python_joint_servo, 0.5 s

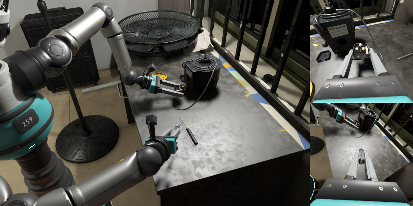R joints 74 6 -91 74 -54 35 -74, 394 256 126, -13 88 -46, 94 26 22, 16. L joints 42 104 -110 112 -54 -56 -22, 275 557 48, 83 45 -34, 48 -88 1, 48. Torso joints 159. Camera 635 -219 698, -41 65 -64, 87 50 -6
right.servo_j([1.294, 0.103, -1.583, 1.284, -0.951, 0.619, -1.290])
right.gripper.move(0.016)
left.servo_j([0.731, 1.809, -1.925, 1.950, -0.947, -0.977, -0.378])
left.gripper.move(0.048)
torso.move(0.159)

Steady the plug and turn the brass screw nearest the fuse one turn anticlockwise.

right.servo_j([1.048, 0.050, -1.482, 1.049, -0.838, 0.698, -1.437])
right.gripper.move(0.000)
left.servo_j([0.696, 1.726, -1.989, 1.727, -1.038, -0.989, -0.159])
left.gripper.move(0.042)
